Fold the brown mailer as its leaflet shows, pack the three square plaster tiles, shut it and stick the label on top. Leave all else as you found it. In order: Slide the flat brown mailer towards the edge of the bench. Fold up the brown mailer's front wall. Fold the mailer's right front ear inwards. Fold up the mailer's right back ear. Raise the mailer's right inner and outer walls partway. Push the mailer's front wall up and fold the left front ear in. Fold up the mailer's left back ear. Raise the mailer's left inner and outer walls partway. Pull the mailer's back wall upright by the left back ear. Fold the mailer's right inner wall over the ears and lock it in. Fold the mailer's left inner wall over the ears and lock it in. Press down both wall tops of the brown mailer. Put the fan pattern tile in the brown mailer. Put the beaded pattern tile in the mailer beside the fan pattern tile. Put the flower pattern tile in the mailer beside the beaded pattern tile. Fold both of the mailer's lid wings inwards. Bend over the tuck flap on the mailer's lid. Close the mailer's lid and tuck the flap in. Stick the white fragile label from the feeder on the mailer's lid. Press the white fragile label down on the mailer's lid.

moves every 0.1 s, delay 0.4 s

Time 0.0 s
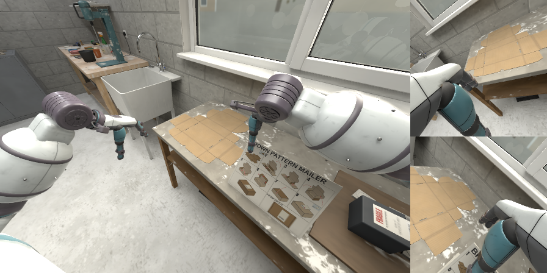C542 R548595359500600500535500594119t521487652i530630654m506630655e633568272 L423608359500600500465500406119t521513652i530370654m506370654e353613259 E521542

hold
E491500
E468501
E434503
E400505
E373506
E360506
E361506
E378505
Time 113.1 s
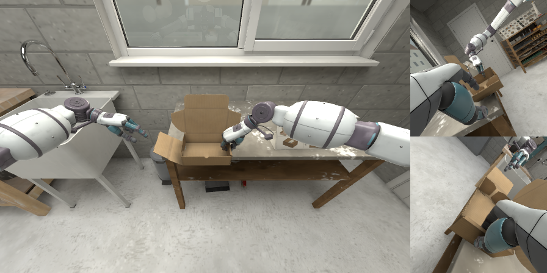C543 R533637376504599515400504500000t522560652i523583653m509557578e638564297 L416620376547588500412547499020t529455653i530382654m509446593e349577271 E500543

L524521500e506510503
L527515501500500501500
L528510502
L528494502500500500500
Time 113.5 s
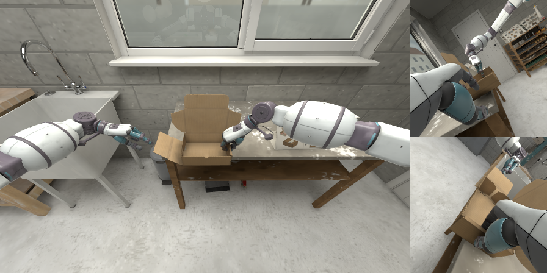C543 R533637376504599515400504500000t522560652i523583653m509557578e638564296 L421635374556583501417556498020t529455653i530382654m509446593e352585270 E500543

L528478502500500498500
L532471502e499492503
L536475501e501493506
L540480501500500499500e504497508
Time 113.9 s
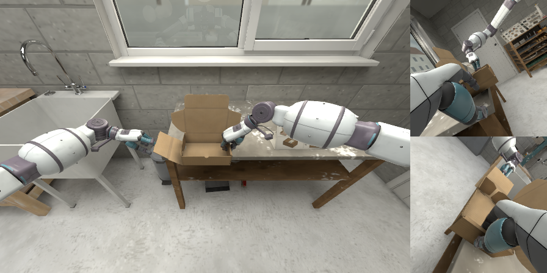C543 R533636376504599515400504500000t522560652i523583653m509557577e638564296 L432640374555583501417555498020t529455653i530382654m509446593e355587272 E500543

L542487502e508501510
L541495502i500498501e510504511
L538502502e511506511
L533508500500500502500i500497500
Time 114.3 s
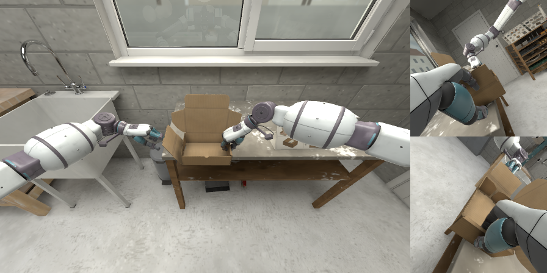C543 R533637376504599515400504500000t522560652i523583653m509556577e638564296 L446628374556583501417556499020t529455653i530383654m509446593e355585275 E500543

L528512499500500504500i500494499
L522513500500499507500i501494497
L518511501500500509500i501493497
L512507502500500515500
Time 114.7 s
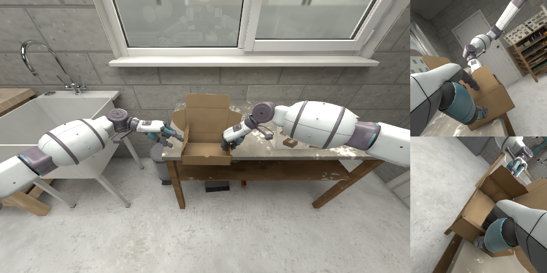C543 R533637376504599515400504500000t522560652i523583653m509556577e638565296 L462626374557582501418557499019t529454653i530384656m509446593e360587280 E500543

L509505501500500520500i500501499e502472518
L507504501500500523500t499499500i500509502e504467522
L507505501500500524500t498495498i499512503e508468524
L506505502500500525500t496491497i499508503e512470525
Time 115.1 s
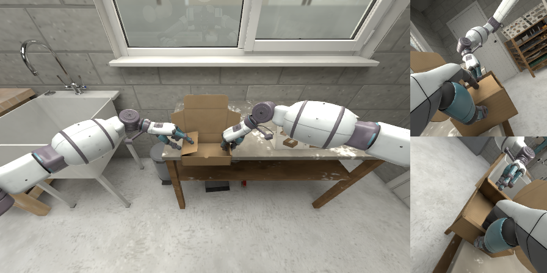C543 R533637376505599515400505500000t522560652i523583653m509557578e638564297 L470630374548588501412548499023t529454653i530376653m509446593e362584285 E500543

L506503502500500525500t495491497i499508503e516471526
L506503502500500523500t496490496i499507502e519474526
L506504502500500520500i500505501
L504503502500500513500
